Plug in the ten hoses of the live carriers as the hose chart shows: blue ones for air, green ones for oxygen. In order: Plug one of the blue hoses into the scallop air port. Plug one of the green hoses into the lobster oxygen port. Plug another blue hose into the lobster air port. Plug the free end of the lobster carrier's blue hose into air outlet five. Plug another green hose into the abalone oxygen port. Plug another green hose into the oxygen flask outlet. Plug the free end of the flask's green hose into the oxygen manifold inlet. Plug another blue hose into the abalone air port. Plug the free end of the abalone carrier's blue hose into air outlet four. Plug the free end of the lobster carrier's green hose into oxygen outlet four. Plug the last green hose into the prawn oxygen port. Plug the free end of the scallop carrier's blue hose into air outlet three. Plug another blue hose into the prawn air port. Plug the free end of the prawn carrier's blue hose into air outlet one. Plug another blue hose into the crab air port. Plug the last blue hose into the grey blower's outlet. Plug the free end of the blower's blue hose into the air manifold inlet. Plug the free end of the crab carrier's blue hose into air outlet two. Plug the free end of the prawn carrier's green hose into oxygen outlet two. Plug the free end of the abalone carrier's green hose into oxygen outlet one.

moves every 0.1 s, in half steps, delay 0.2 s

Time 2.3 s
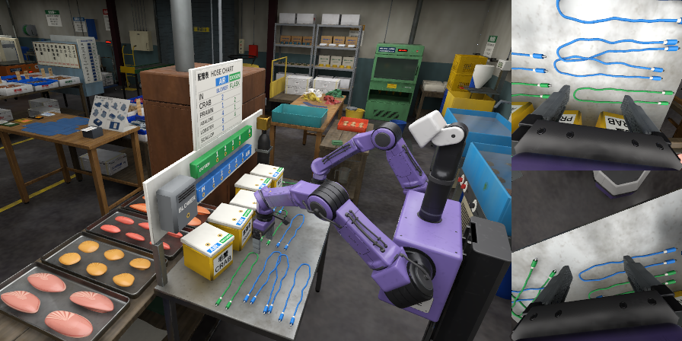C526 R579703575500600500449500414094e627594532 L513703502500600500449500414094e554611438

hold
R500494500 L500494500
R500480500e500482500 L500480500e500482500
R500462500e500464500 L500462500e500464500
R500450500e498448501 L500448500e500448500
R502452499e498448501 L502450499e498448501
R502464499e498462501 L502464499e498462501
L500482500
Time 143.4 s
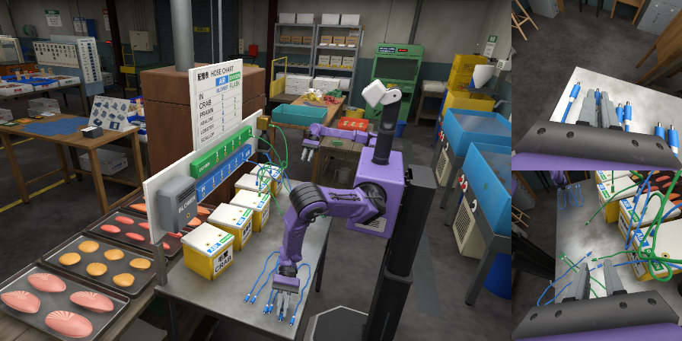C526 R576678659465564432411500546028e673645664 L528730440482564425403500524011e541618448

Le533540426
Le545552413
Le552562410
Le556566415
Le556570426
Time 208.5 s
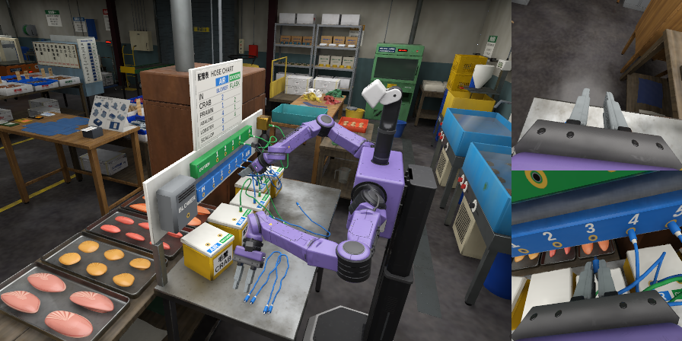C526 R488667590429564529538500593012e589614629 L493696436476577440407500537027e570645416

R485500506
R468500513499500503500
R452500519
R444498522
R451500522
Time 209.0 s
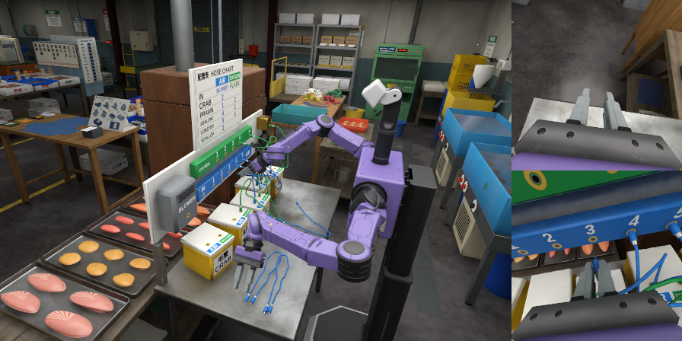C526 R486667591429564529538500593012e588615629 L493696436476577440407500537027e570645416

R461500516
R474500510
R481500507501500502500
hold
hold
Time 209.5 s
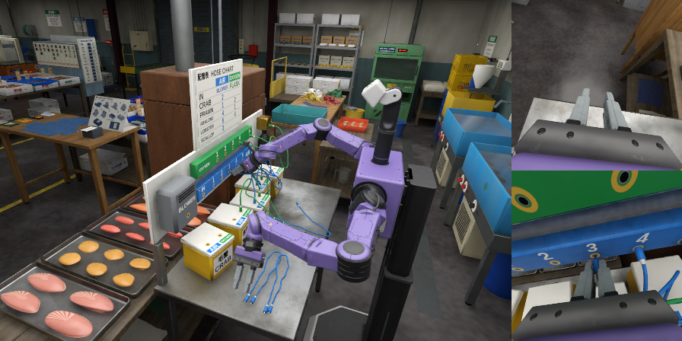C526 R478667595429564529538500593012e585619626 L493696436476577440407500537027e570645416

hold
hold
hold
R487502505
R481504507
R476504510
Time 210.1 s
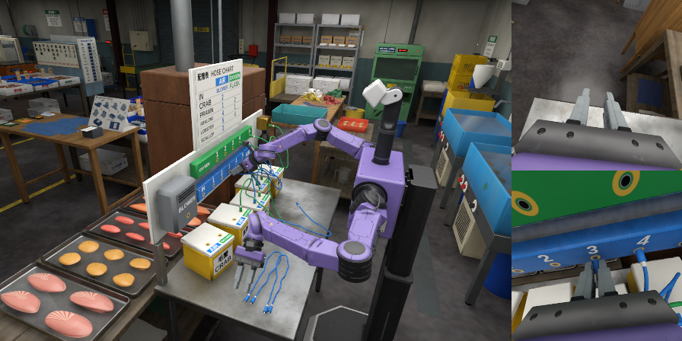C526 R477667595428563529537500593012e585619626 L493696436476577440407500537027e570645416

R474504510
R475504512
R478504511
R493502505
R500500500
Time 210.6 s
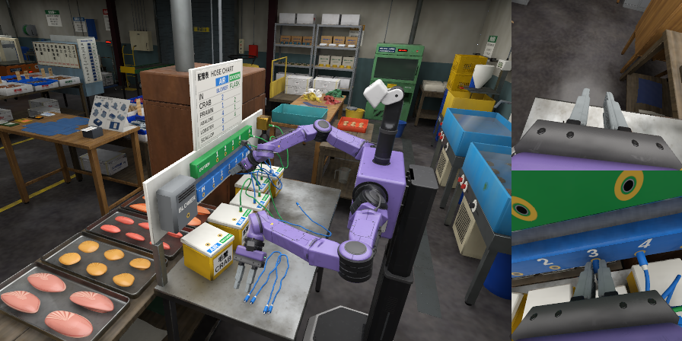C526 R475667596429564529538500593012e584620625 L494695436476577440407500537027e570645416

R502500499
R503500501
hold
hold
hold
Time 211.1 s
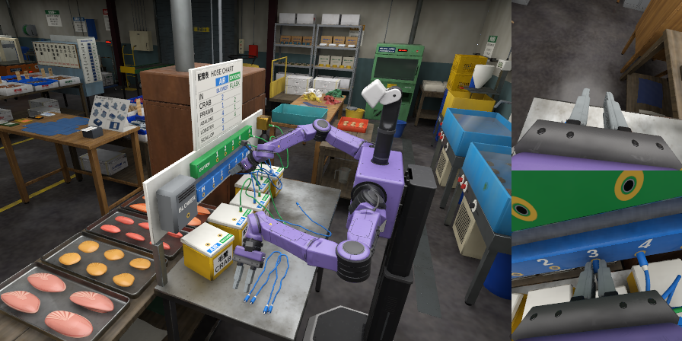C526 R475667596428563529537500593012e584619625 L493696436476577440407500537027e570645416

hold
hold
R502500499500500500516
hold
hold
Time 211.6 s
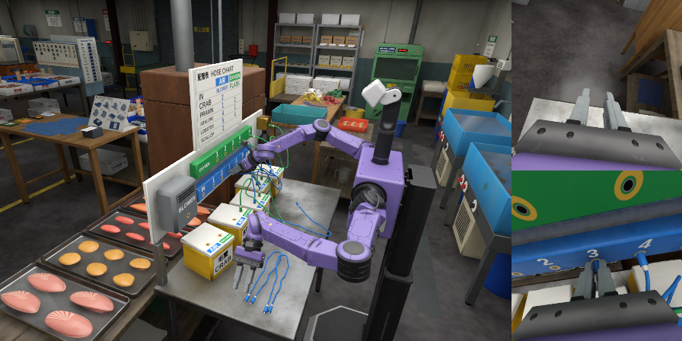C526 R475667596428563529537500593012e585619626 L493696436476577440407500537027e570645416

hold
R502498499
R513488495
R529474491
R555452482500506500500
R582434480500512500500
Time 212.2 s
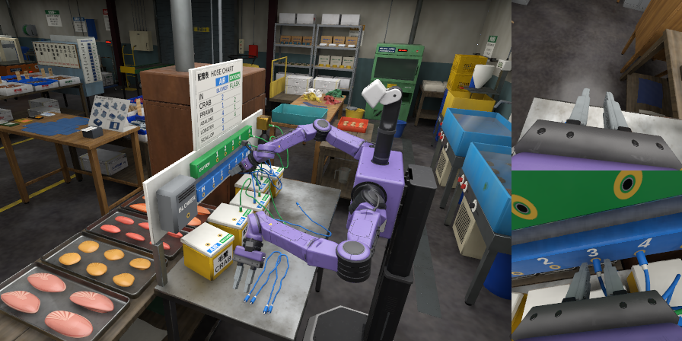C526 R476667595428563529537500593028e585619626 L493696436476577440407500537027e570645416

R610422484500524500500
R631424495500534500500
R649442511499546498500
R660470528499556498500
R662506543501560497500
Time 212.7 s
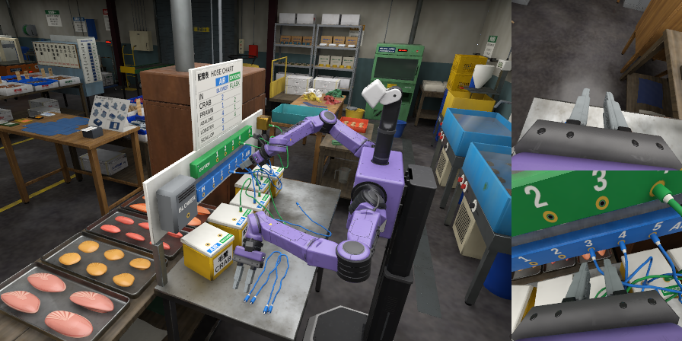C526 R492654592430563535546501589028e592608628 L493696436476577440407500537027e570645416

R658540551501560497500
R649570554501554497500
R639588552501550497500
R630604549501544497500
R622614546501540497500
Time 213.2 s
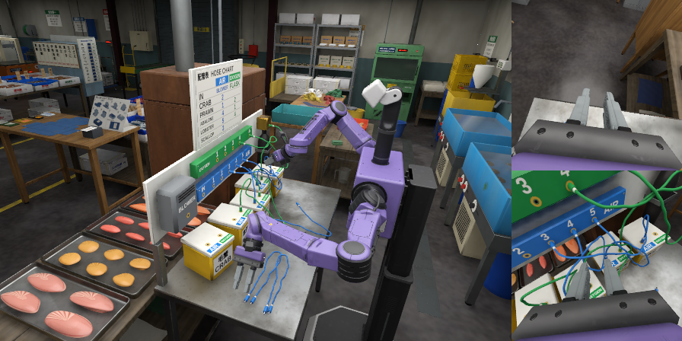C526 R523655599448563558574501567028e602597630 L493696436476577440407500537027e570645416

R614622543499534498500
R609628540499528498500
R604632538499522498500
R598636536
R593638534500508500500
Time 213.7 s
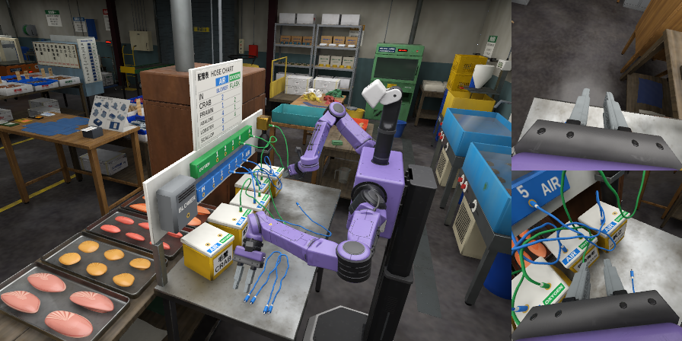C526 R546677608464563569589500546028e601600634 L493696436476577440407500537027e570645416

R588640531500504500500
R581638530
R572634529
R556612527
R538584524
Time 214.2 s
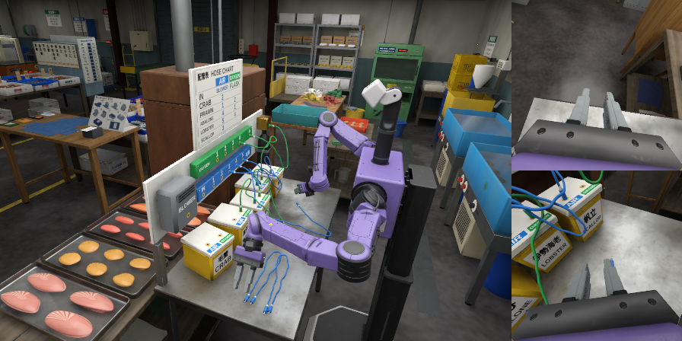C526 R564704615469563571592500540028e594614637 L493696436476577440407500537027e570645416

R519548516
hold
hold
hold
hold
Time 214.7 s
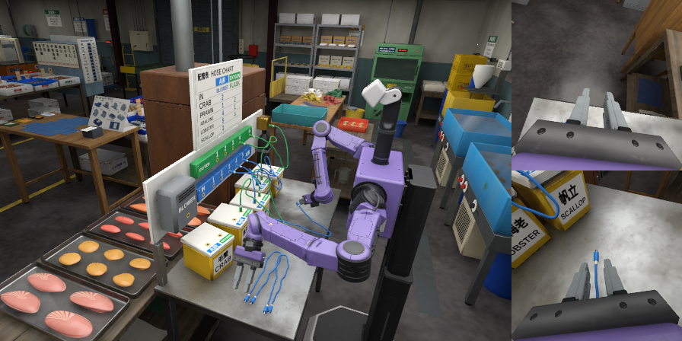C526 R572720619469563571592500540028e590624637 L493696436476577440407500537027e570645416

R493512514499500498500
R485524528497500499500
R478538541497500497500
R476544548
R479542545
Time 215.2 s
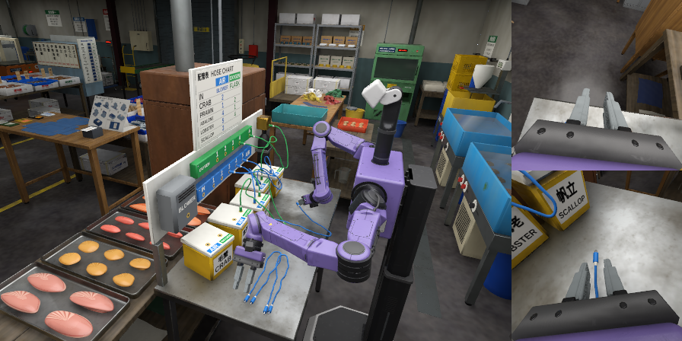C526 R571723621470563571592500540028e590625638 L493696436476577440407500537027e570645416

R484534536
R489522522500498500500
hold
R499506503
R500504500
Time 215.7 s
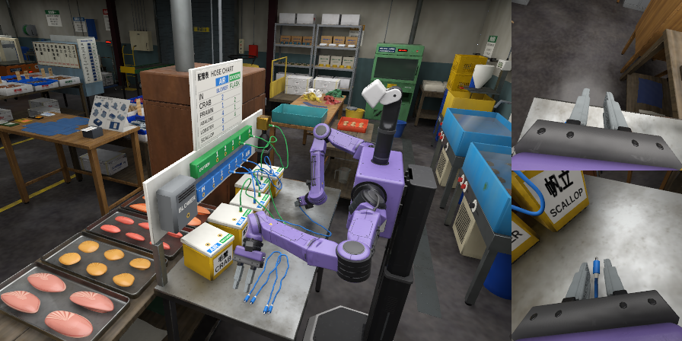C526 R567730629470564570592499540028e593629643 L493696436476577440407500537027e570645416

hold
hold
hold
R500504500499500498473
hold
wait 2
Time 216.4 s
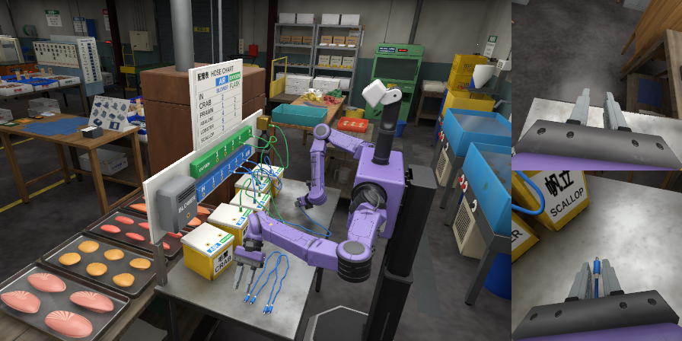C526 R567730629469564570591500540013e593630643 L493696436476577440407500537027e570645416

hold
hold
R503484501
R501462497
R485422480
R469390456
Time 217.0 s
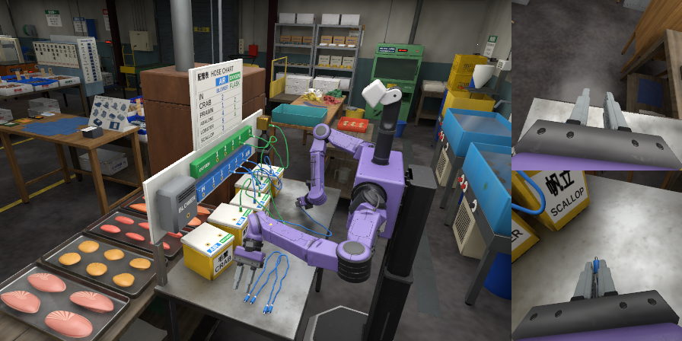C526 R567730629470564570592499540011e593630643 L493696436476577440407500537027e570645416

R453368431
R445360412
R440356405506496498500
R440354405510490494500
R442348414522478485500
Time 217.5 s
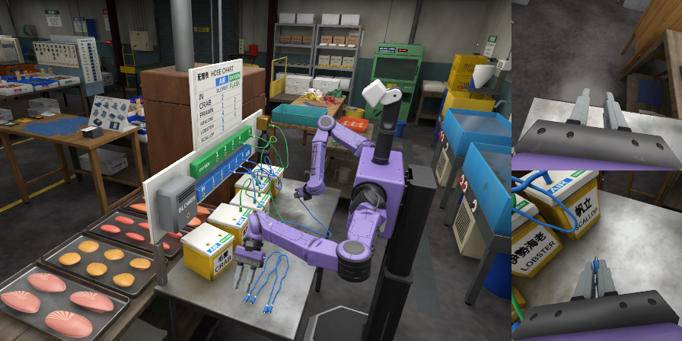C526 R561710620470565570592499540011e595617641 L493696436476577440407500537027e570645416

R444342419532466478500e514396400
R443338424543456472500
R443336424549448467500
R443338422554444463500
R442340420558442462500
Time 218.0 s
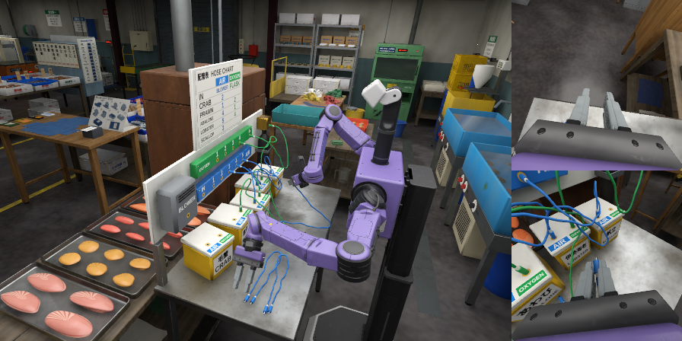C526 R549680603464557574583483553011e596598624 L493696436476577440407500537027e570645416

R441344418560440461500
R442350414560440461500
R444356408560438461500
R447364405560438461500
R452372401562436460500
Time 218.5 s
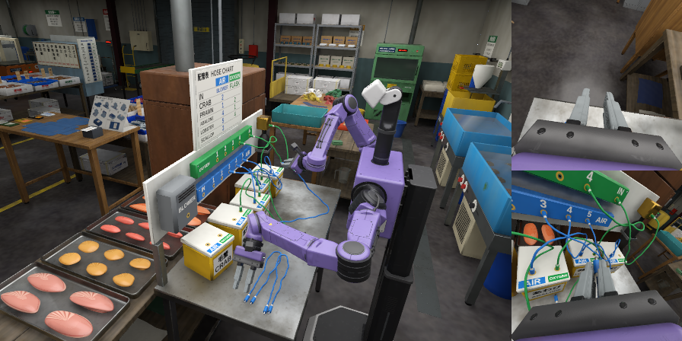C526 R538648587447540575549442565011e607583605 L493696436476577440407500537027e570645416

R455382399562436460500e526484474
R458390396562436460500e514492488
R462400395559438459500e498500501
R468408392559438459500e496502500
R474418392559438459500
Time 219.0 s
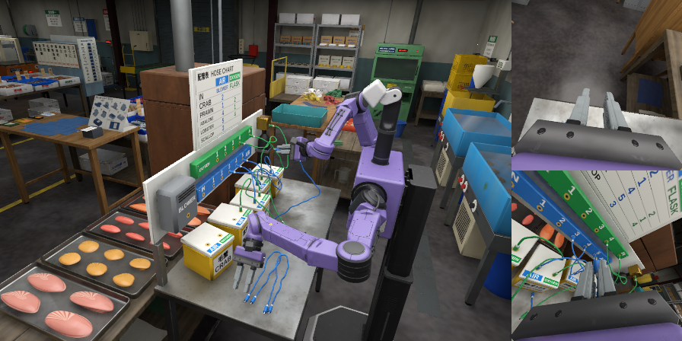C526 R528623567427529562504411545011e615577597 L493696436476577440407500537027e570645416

R481428393560436461500
R488438395560436461500
R494448399560436461500
R499462406559438459500
R496486420552446464500
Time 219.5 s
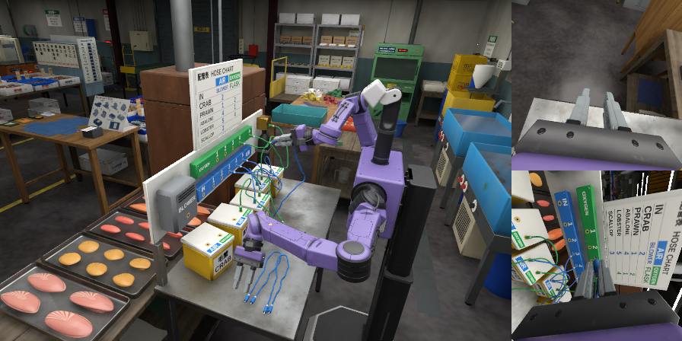C526 R523607546413530539467406500011e614577595 L493696436476577440407500537027e570645416

R489512435544452469500
R468550459535462475500
R449582481529468480500
R430614498529470480500
R419634509532466478500
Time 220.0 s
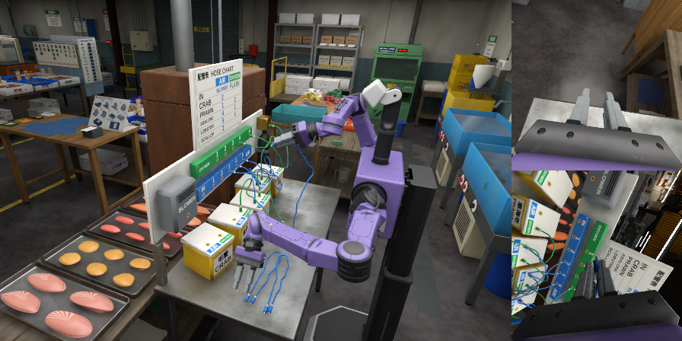C526 R521604530411541519455423455011e611579593 L493696436476577440407500537027e570645416

R413648513539460474500
R412656518542454470500
R411660521546452469500
R410662523547450466500
R411662525550448465500
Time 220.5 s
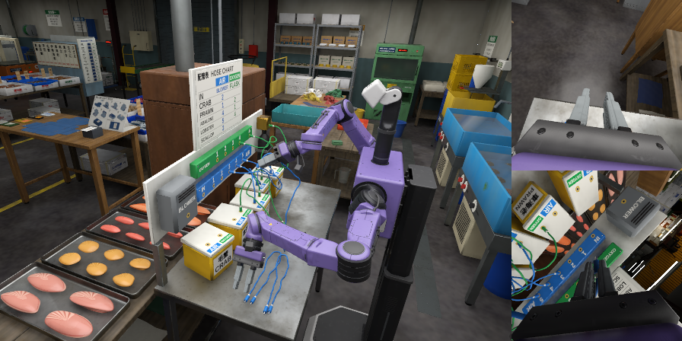C526 R506630531415552509458445428011e598589595 L493696436476577440407500537027e570645416

R413662526550446465500
R424658524549448467500
R435648522546452469500
R457620515536462477500
R476588510526474483500
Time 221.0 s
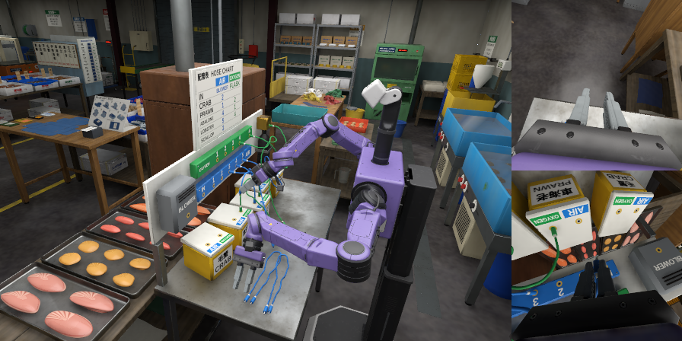C526 R488662535428569502479481404011e584607595 L493696436476577440407500537027e570645416

R491552506514486492500
hold
R501508502502498499500
hold
hold
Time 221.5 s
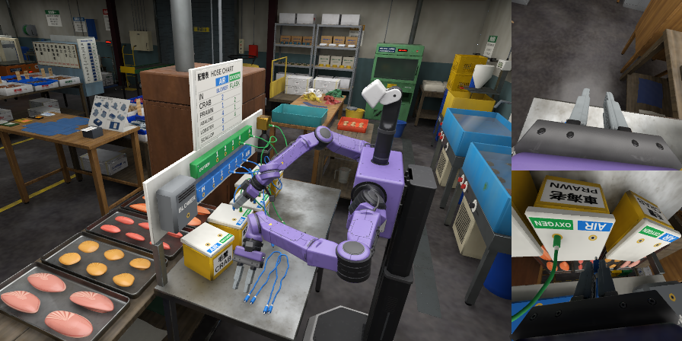C526 R483679537436577502496500400011e578618591 L493696436476577440407500537027e570645416

hold
hold
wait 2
R501514502
R501532502501500502500
R503552501
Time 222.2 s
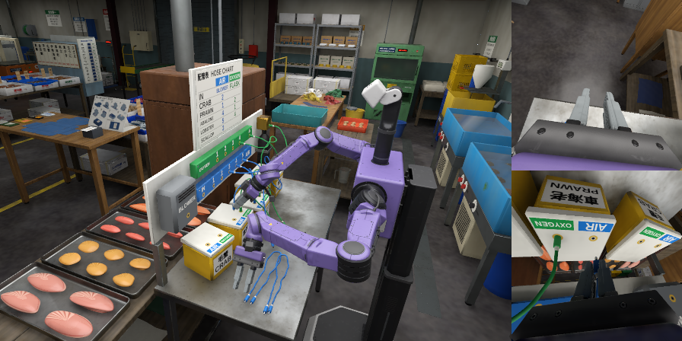C526 R483679537436577502497500400011e578618591 L493696436476577440407500537027e570645416

R504560500500500504500
R502552499
R502540499
R500528500
R500520500
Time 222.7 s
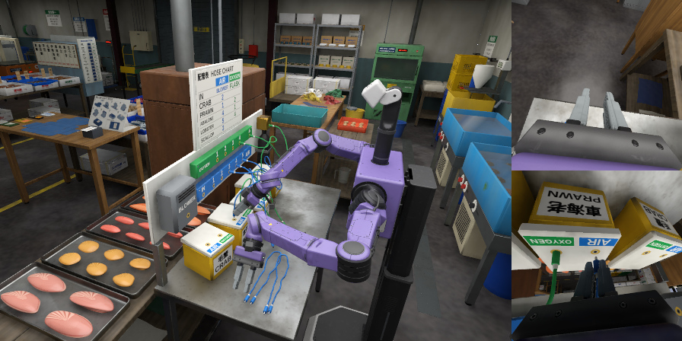C526 R483689538434575502497500400011e577621591 L493696436476577440407500537027e570645416

hold
hold
hold
hold
R498512501
R498518501e494518502
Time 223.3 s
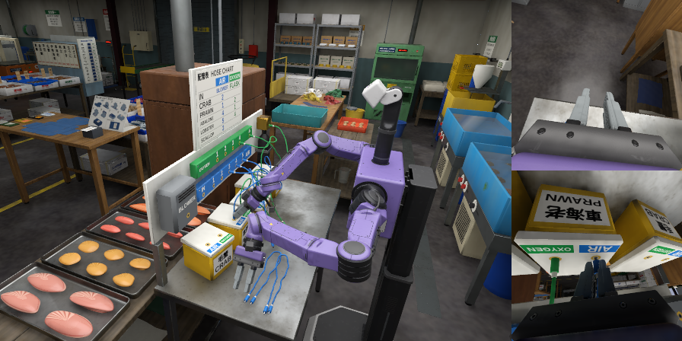C526 R483691537434575502497500400011e577623591 L493696436476577440407500537027e570645416

R496524501e493526505
R496528501e493528505
hold
hold
R501506502
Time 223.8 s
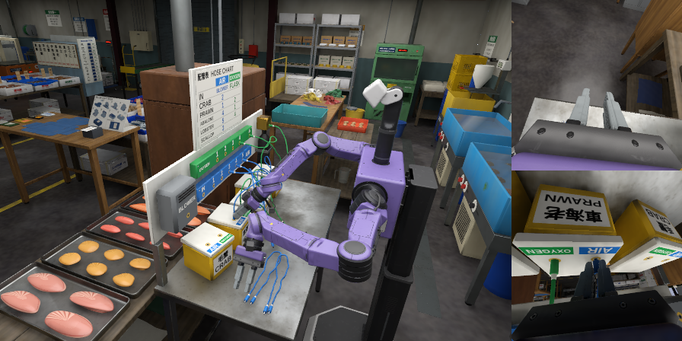C526 R483692537433574502497500400011e576625592 L493696436476577440407500537027e570645416

R503496501
R503494501
hold
hold
hold
